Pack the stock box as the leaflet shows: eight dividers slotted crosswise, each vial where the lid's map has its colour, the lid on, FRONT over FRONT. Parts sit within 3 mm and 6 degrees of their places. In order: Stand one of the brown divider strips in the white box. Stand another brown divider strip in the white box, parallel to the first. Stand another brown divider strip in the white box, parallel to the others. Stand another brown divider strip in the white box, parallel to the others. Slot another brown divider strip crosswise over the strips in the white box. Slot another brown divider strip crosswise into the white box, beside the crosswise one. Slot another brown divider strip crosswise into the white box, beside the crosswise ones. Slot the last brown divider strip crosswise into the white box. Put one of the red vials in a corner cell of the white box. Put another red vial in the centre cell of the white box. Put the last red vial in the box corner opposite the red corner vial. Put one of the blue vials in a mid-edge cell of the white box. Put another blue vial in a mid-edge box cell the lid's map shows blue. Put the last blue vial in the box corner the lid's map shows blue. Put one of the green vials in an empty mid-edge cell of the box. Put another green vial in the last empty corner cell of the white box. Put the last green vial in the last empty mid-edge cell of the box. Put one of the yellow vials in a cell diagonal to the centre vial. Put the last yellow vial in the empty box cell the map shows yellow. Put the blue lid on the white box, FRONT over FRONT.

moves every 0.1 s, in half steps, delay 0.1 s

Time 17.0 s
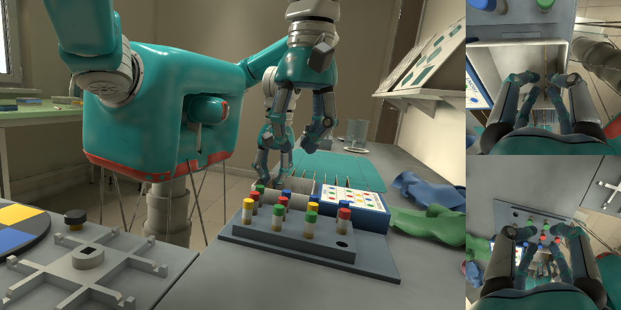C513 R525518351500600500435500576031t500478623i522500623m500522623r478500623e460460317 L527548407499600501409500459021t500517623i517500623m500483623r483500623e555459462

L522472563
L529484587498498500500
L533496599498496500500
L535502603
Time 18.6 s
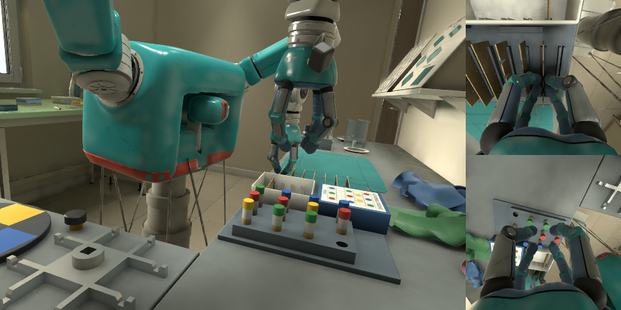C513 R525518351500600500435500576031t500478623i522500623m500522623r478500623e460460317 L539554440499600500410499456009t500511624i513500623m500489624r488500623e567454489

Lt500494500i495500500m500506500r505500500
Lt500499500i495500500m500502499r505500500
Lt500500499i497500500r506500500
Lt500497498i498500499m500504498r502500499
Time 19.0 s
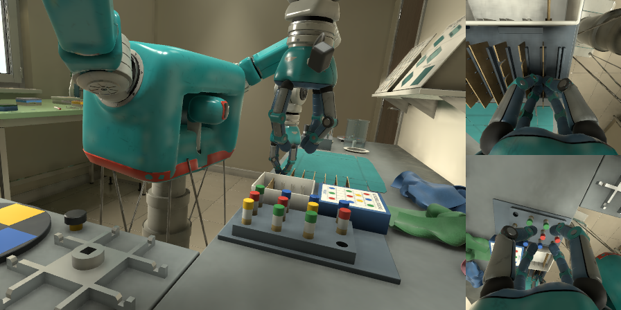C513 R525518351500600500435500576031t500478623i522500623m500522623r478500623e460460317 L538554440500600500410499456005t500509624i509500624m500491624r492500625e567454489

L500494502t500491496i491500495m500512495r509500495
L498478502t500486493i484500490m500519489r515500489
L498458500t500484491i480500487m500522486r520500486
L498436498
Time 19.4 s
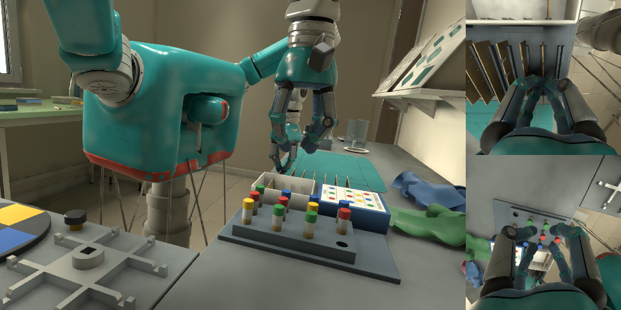C513 R525518351500600500435500576031t500478623i522500623m500522623r478500623e460460317 L539549440500600500410500456000t500506623i508500623m500493624r493500623e566452491

L496426492
L491442464500494500500i482500488e478474489
L484466432502488500500e476488445
L479484407502484500500e474502417
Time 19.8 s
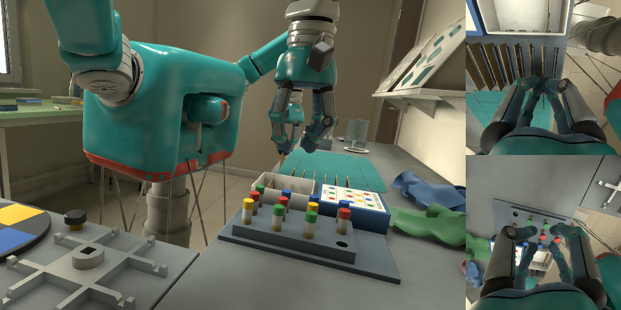C513 R525518351500600500435500576031t500478623i522500623m500522623r478500623e460460317 L536538429500600501413500451000t500506623i507500623m500493623r493500623e562447489

L479496399500480500500e473512409
L479502399498480500500
L479504405498484500500
L484510430500490498500
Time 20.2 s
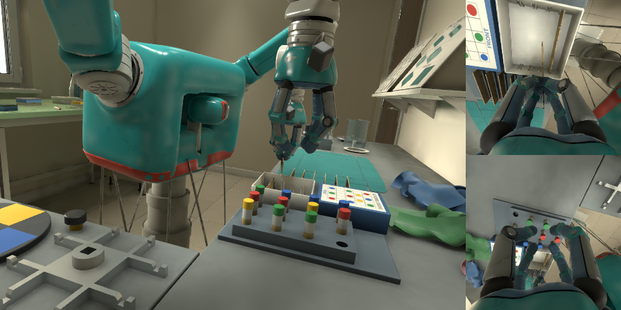C513 R525518351500600500435500576031t500478623i522500623m500522623r478500623e460460317 L532539408499600501420500440000t500506623i507500623m500493623r493500623e556451471

L489516456
L495510482498498500500
L498502496
hold
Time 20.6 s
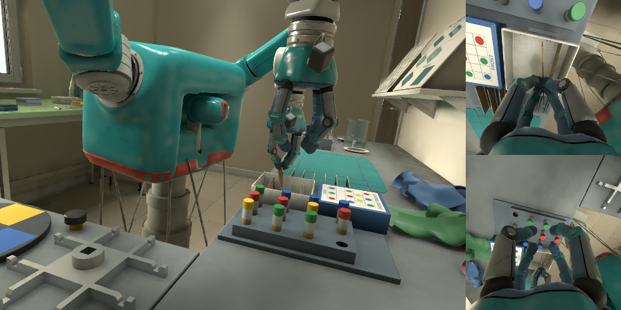C513 R525518351500600500435500576031t500478623i522500623m500522623r478500623e460460317 L531541405499600500421500439000t500506623i507500623m500493623r493500623e554454465

hold
L500506500498504500500
L502514500496508500500
L500516500498516500500
L498512502500524500500
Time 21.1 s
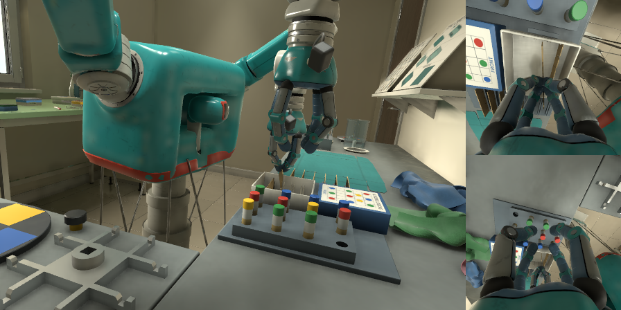C513 R525518351500600500435500576031t500478623i522500623m500522623r478500623e460460317 L532543404499600499418499442000t500506623i507500623m500493623r493500623e555455465

L498510500500526500500
L500508500500524500500
L500512502500514500500
L498518502
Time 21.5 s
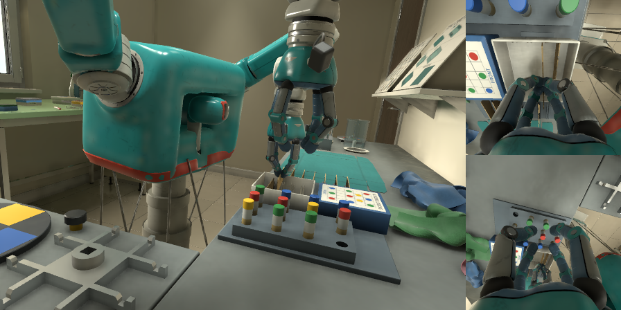C513 R525518351500600500435500576031t500478623i522500623m500522623r478500623e460460317 L532546404499600499410499457000t500506623i507500623m500493623r493500623e557458464

L498524502e498510490
L498526500500500500500e498510490
L500522500e500510492
L500514500
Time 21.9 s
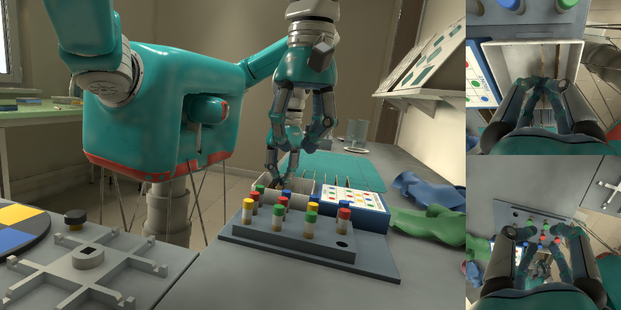C513 R525518351500600500435500576031t500478623i522500623m500522623r478500623e460460317 L531551405499600499409499458000t500506623i507500623m500493623r493500623e556460462

L498506500
hold
hold
hold
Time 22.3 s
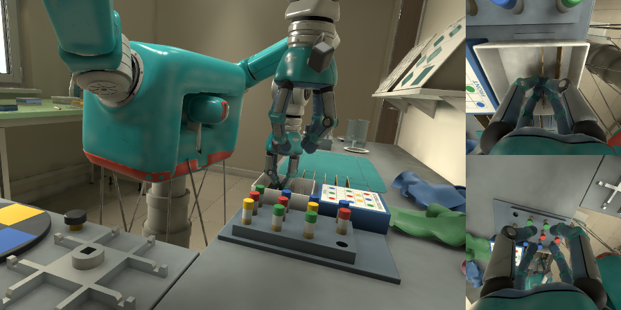C513 R525518351500600500435500576031t500478623i522500623m500522623r478500623e460460317 L531553404499600499409499458000t500506623i507500623m500493623r493500623e556461462

Lt500493496i490500494m500511494r510500494
L500498502t500499500i499500500m500501500r501500500
Lt500501500i501500500m500499500r499500500
Lt500502500i502500500m500497500r498500500
Lt500503499i503500499m500497499r497500499
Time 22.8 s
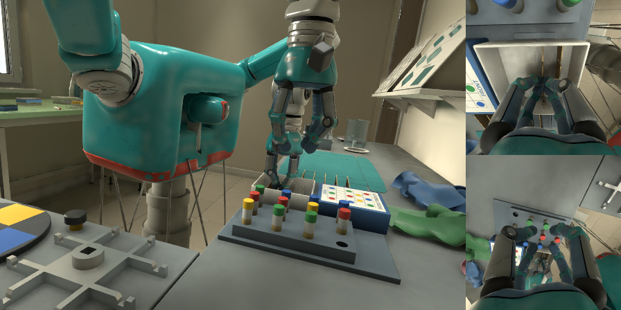C513 R525518351500600500435500576031t500478623i522500623m500522623r478500623e460460317 L532553405499600499409499458004t500508624i509500623m500491624r491500623e557461462

L498500500t500508499i508500499m500492499r492500499
Lt500510499i511500500m500490499r490500500
L498494500t500507500i507500501m500493500r493500501
L498476502t500502500i502500501m500497500r497500501
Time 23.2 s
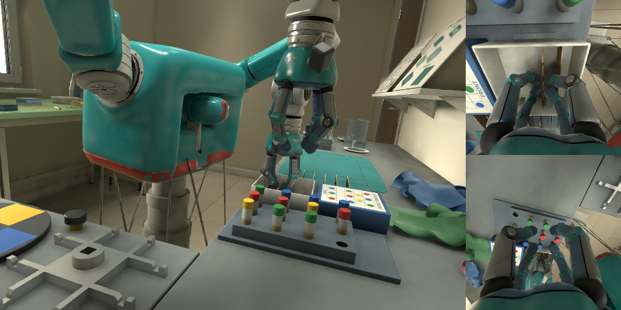C513 R525518351500600500435500576031t500478623i522500623m500522623r478500623e460460317 L531553405499600499409499458022t500518623i518500623m500482623r482500623e556461462

L500458506
L511456528
L522464557
L534480583502498500500
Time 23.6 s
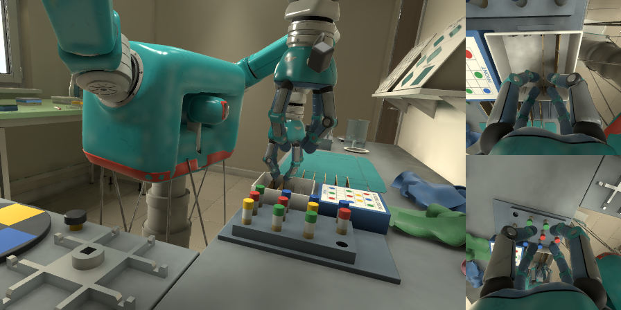C513 R525518351500600500435500576031t500478623i522500623m500522623r478500623e460460317 L534545410499600499409499458021t500517623i517500623m500482623r482500623e559456470

L539494597e530476583
L541502603502498500500e527482589
L539506599502498500500e525490587
L530516573e520500563
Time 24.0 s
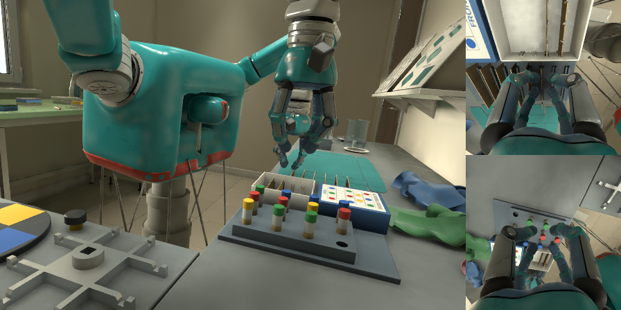C513 R525518351500600500435500576031t500478623i522500623m500522623r478500623e460460317 L544546434499600500410499457021t500517623i517500623m500482623r482500623e565452488

L517522545
L505516520
hold
hold
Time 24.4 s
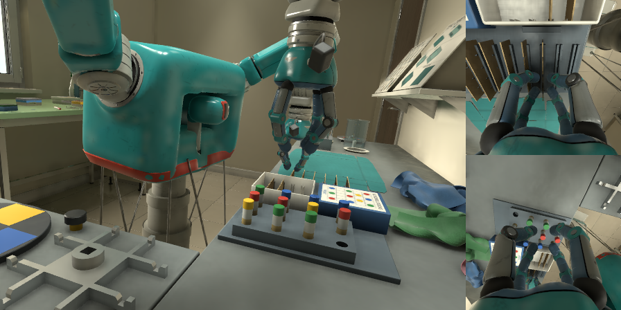C513 R525518351500600500435500576031t500478623i522500623m500522623r478500623e460460317 L546549438499600500410499457021t500517623i517500623m500482623r482500623e567453493

hold
L500510498t500495500i495500500m500504500r506500500
L500522500
L498520500t500495500i494500500m500505500r506500500
L498512500t500495500i494500499m500505500r506500499
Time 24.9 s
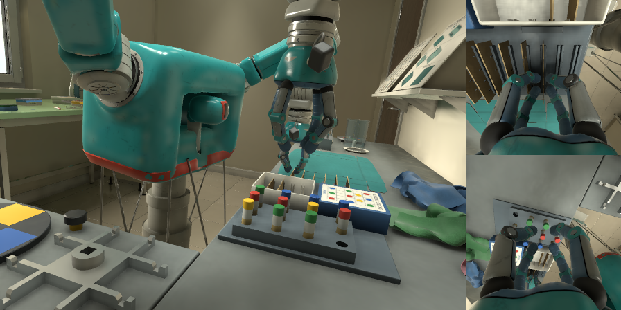C513 R525518351500600500435500576031t500478623i522500623m500522623r478500623e460460317 L546553437499600500410499457013t500512623i513500624m500486623r487500624e568455491

Lt500495500i494500499m500505500r506500499
Lt500495500i494500500m500505500r506500500
L500498502500500498500t500495500i500500501m500505500r505500500
Lt500500499i501500500m500506500r500500499
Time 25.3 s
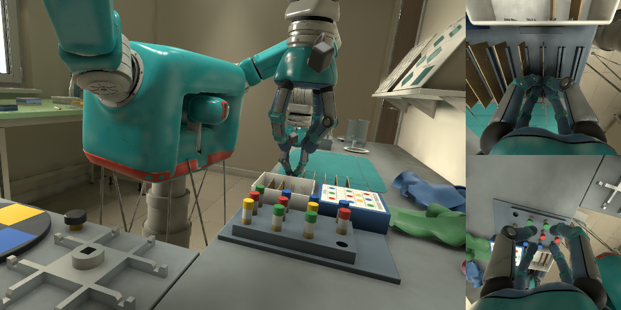C513 R525518351500600500435500576031t500478623i522500623m500522623r478500623e460460317 L546554437500600500410500456005t500508624i509500624m500490624r492500624e568455490

Lt500496497i493500496m500506497r507500496
L498496500t500491494i484500491m500512492r514500492
L498478500t500486492i479500487m500518487r520500487
L498456500t500486492r520500487
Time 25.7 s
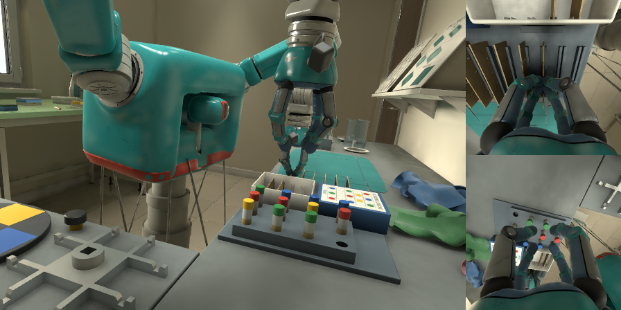C513 R525518351500600500435500576031t500478623i522500623m500522623r478500623e460460317 L546552437500600500410500457001t500507623i507500623m500493623r493500623e567454491

L496436500
L496426492500498500500
L491442464500494500500e480474487
L482466431500488500500e478486445
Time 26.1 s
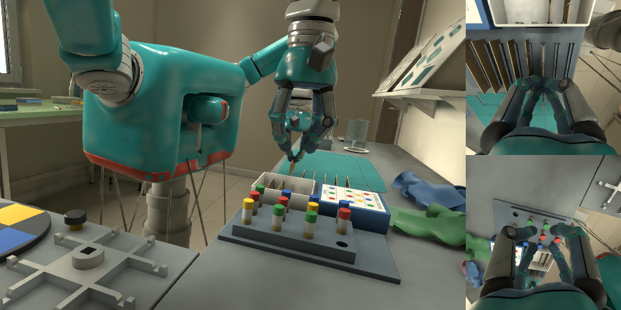C513 R525518351500600500435500576031t500478623i522500623m500522623r478500623e460460317 L545540436500600500410500455001t500507623i507500623m500493623r493500623e564449494

L475486409500484500500e476502417
L475496401500482500500e473512409
L475500401500482500500
L475504405500484500500
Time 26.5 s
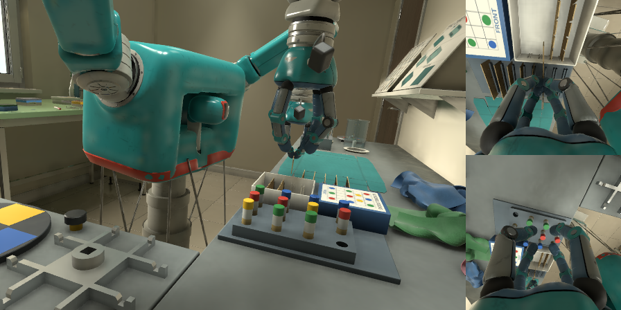C513 R525518351500600500435500576031t500478623i522500623m500522623r478500623e460460317 L541538416500600501416500445001t500507623i507500623m500493623r493500623e558451475

L480510429498490500500
L489516458498494500500
L497510482
hold
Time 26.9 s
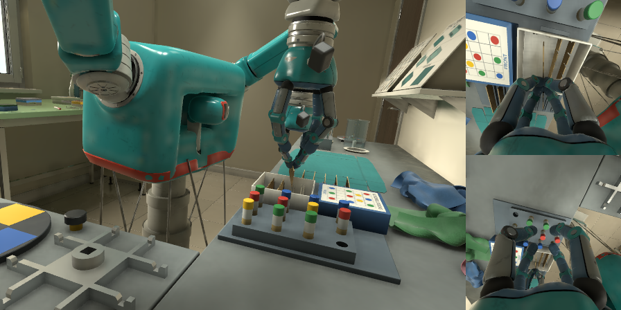C513 R525518351500600500435500576031t500478623i522500623m500522623r478500623e460460317 L537541403499600501421500439001t500507623i507500623m500493623r493500623e555455465

hold
L498498502
hold
hold
L500506500500500498500
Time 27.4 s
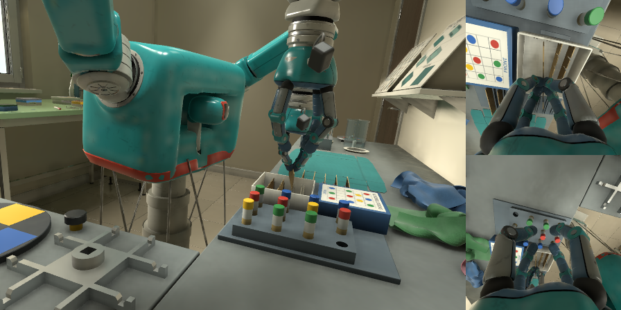C513 R525518351500600500435500576031t500478623i522500623m500522623r478500623e460460317 L537541403499600500421500439001t500507623i507500623m500493623r493500623e555455465

L502514500
L500516500500510498500i481501488r519501487
L498512500498522500500i481501488r519501487
L498510502498528500500i482501488r519501487
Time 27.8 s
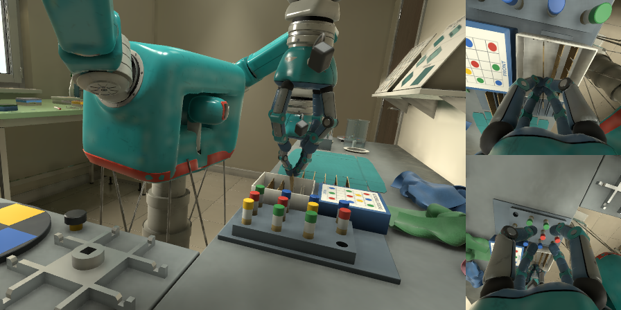C513 R525518351500600500435500576031t500478623i522500623m500522623r478500623e460460317 L537545402500600500415500448001t500507623i507500623m500493623r493500623e556457464

L500508502500524500500i482501488r519501487
L500512500500514500500i482502488r519502487
L498518500i482502488r519502487
L498524502i482502488r519502487e498508490
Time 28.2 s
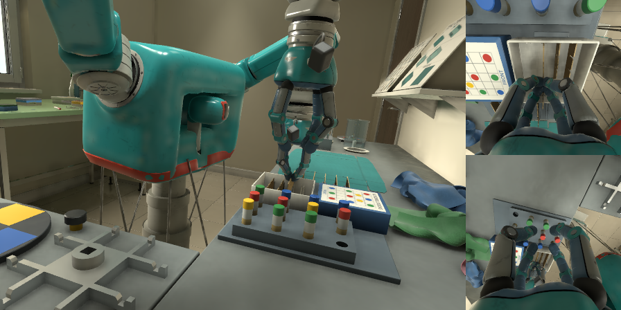C513 R525518351500600500435500576031t500478623i522500623m500522623r478500623e460460317 L537548402500600500410500456001t500507623i507500623m500493623r493500623e557460464

L498526502i482502488r519502487
L498522500i482502488r519502487
L500514500i482502488r519502487
L500504500i482502488r519502487
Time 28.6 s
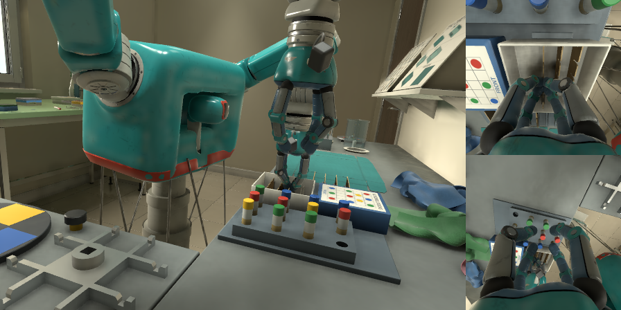C513 R525518351500600500435500576031t500478623i522500623m500522623r478500623e460460317 L537553402500600500410500456001t500507623i507500623m500493623r493500623e557462462

Li482502488r519502487
L498498502i482502488r519502487
Li482502488r519502488
Lt500490494i486502491m500513491r515502491
Lt500497498i495501497m500505497r505501497
L498498500t500501500i501500500m500499500r499500500
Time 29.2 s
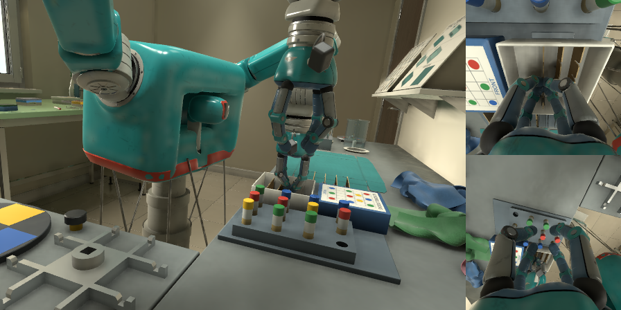C513 R525518351500600500435500576031t500478623i522500623m500522623r478500623e460460317 L537553403500600499410500455001t500507623i507500623m500492622r493500623e557462462

Lt500502500i502500500m500498500r498500500
Lt500503500i503500500m500497500r497500500
Lt500504500i504500500m500496500r496500500
Lt500508500i508500500m500492500r491500500
hold
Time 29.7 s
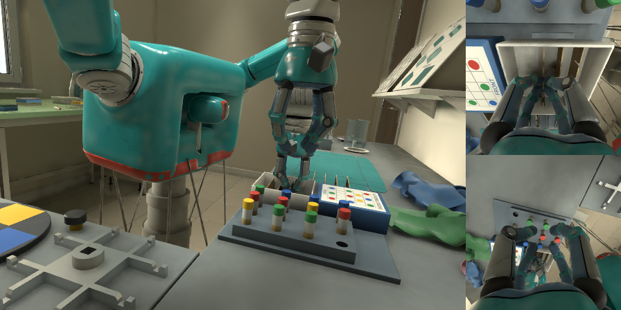C513 R525518351500600500435500576031t500478623i522500623m500522623r478500623e460460317 L537553403500600499410500455012t500513623i512500623m500487623r488500623e557462462

L500494500m500496500r495500500
L500476500
L500458506
L509456530
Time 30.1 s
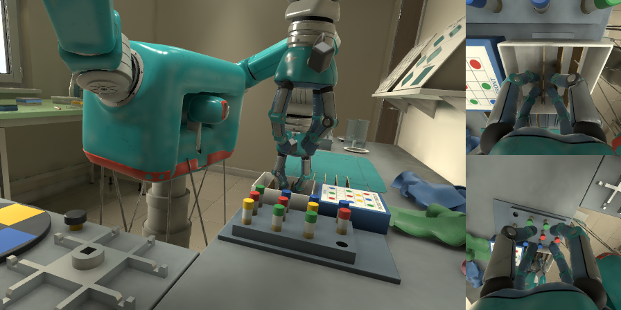C513 R525518351500600500435500576031t500478623i522500623m500522623r478500623e460460317 L538550402500600499410500456021t500517623i517500623m500483623r483500623e557460463

L524466557
L538482581502502500500
L543496597e532480585
L545502603502500502500e529484591
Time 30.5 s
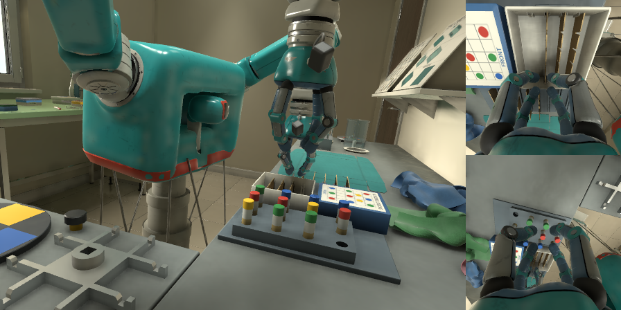C513 R525518351500600500435500576031t500478623i522500623m500522623r478500623e460460317 L544545416500600500410500456021t500517623i517500623m500483623r483500623e563454479

L543504597e527490591
L530514573e520502563
L517522543e513510530
L507516518e508508510
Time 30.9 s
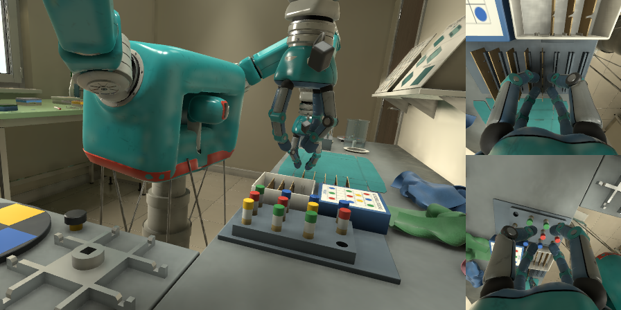C513 R525518351500600500435500576031t500478623i522500623m500522623r478500623e460460317 L552548434500600500410500456021t500517623i517500623m500483623r483500623e568454493

L502504506e502502502
hold
hold
L498510500500502500500t500496500i496500500m500503500r504500500
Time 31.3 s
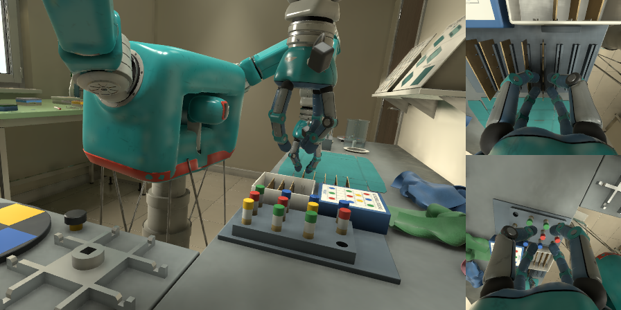C513 R525518351500600500435500576031t500478623i522500623m500522623r478500623e460460317 L553549435500600500410500456021t500517623i517500623m500483623r483500623e568454493

L498522500t500495500m500504500r505500500
L498522500t500495500i495500500r505500500
L500512500t500495500i495500500m500504500r505500500
Lt500495500i495500500m500504500r505500500
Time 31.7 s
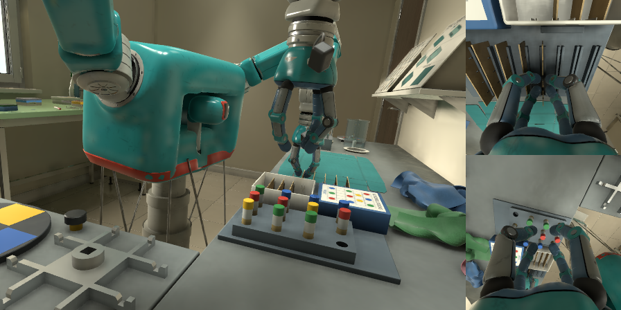C513 R525518351500600500435500576031t500478623i522500623m500522623r478500623e460460317 L552553435500600501410500457012t500512623i513500623m500487623r487500623e569457491

Lt500495500i495500500m500504500r505500500
Lt500495500i495500500m500505500r506500500
Lt500500499i499500500m500505500r506500500
Lt500498499i497500498m500502499r503500498
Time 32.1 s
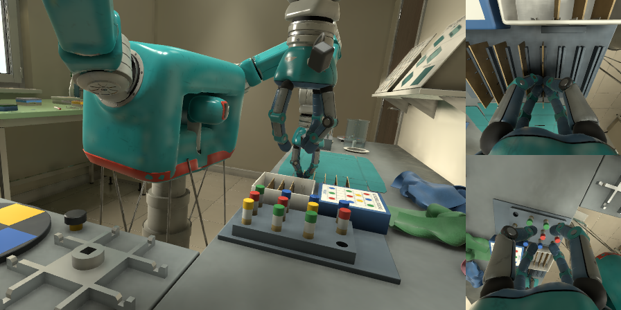C513 R525518351500600500435500576031t500478623i522500623m500522623r478500623e460460317 L553554435500600500410500457005t500508624i510500624m500490624r491500624e569457491

L498496500t500493496i490500494m500508495r510500494
L498480500t500488493i483500489m500515490r516500488
L498458500t500486491i480500487m500518487r520500486
L498434500t500487492i481500488m500517489
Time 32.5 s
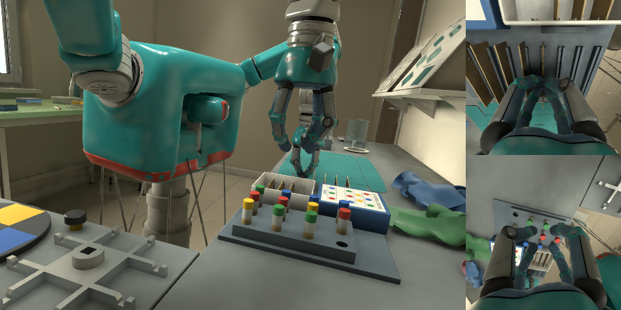C513 R525518351500600500435500576031t500478623i522500623m500522623r478500623e460460317 L553550435500600500410500457001t500507622i507500622m500492622r493500623e568455493

L494426492500498500500i482500489
L489442464500494500500e480474483
L480466433500488500500e478486443
L475484411500484500500e476502417
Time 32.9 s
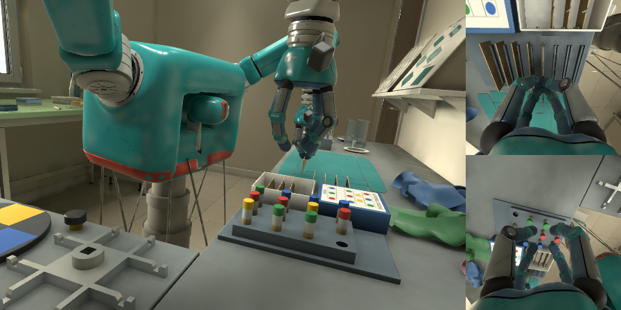C513 R525518351500600500435500576031t500478623i522500623m500522623r478500623e460460317 L551539430500600500411500454001t500507622i507500622m500493622r493500623e564450490

L471496401500482500500e473510409
L471502401500482498500
L471504407500484498500
L478510431498490500500
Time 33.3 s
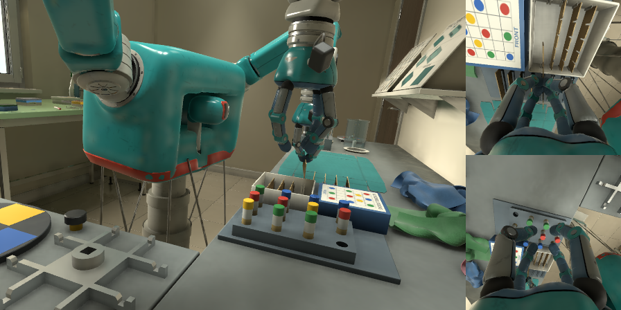C513 R525518351500600500435500576031t500478623i522500623m500522623r478500623e460460317 L544538406500600501419500442001t500507622i507500622m500493622r493500623e558453470

L487516460498494500500
L495510482
hold
hold
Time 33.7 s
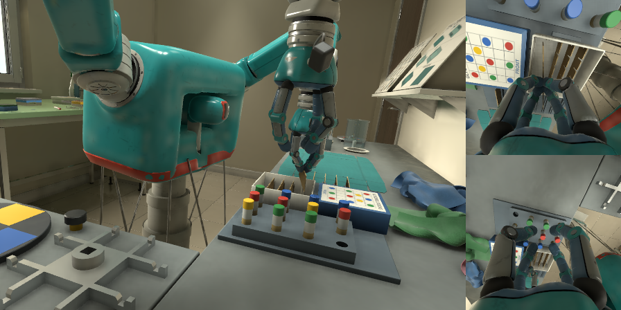C513 R525518351500600500435500576031t500478623i522500623m500522623r478500623e460460317 L543541401500600500420500439001t500507622i507500622m500493622r493500623e556456465

hold
hold
L500506500498500500500
L502514500496502500500
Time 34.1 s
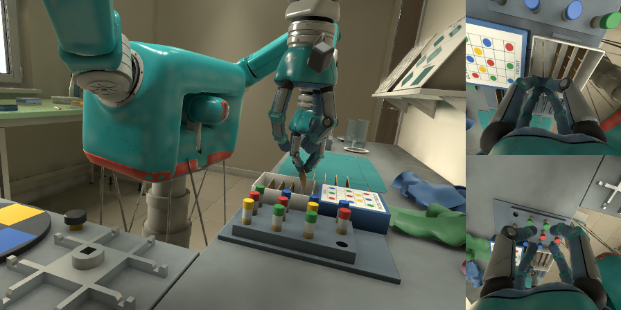C513 R525518351500600500435500576031t500478623i522500623m500522623r478500623e460460317 L543541401500600500420500440001t500507622i507500622m500493622r493500623e556456465

L502516500498512500500
L500512500500522500500i483501489r519501487
L498510500500526500500i483501489r519501487
L498508502500524500500i483501489m500516490r519501487
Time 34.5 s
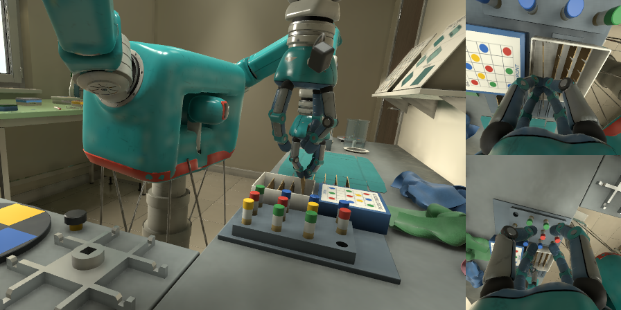C513 R525518351500600500435500576031t500478623i522500623m500522623r478500623e460460317 L543545401499600499413499451001t500507622i507500622m500493622r493500623e558459465

L498512502500514500500i483501489r519501487
L498518500i483501489r519501487
L498520500i483502489r519502487
L500518502i483502489r519502487
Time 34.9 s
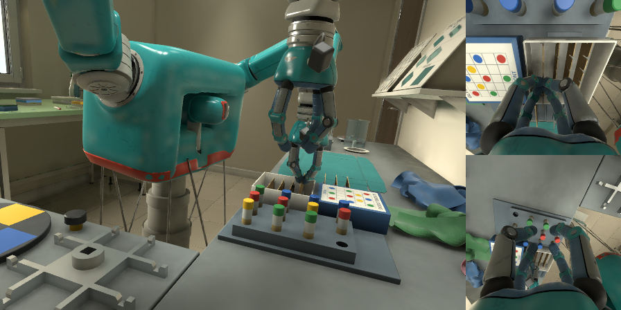C513 R525518351500600500435500576031t500478623i522500623m500522623r478500623e460460317 L543548401499600499410499456001t500507622i507500622m500493622r493500623e559462464

L500516502i483502489r519502487
L498512500i483502489r519502487
L498506500i483502489r519502487
Li483502489r519502487
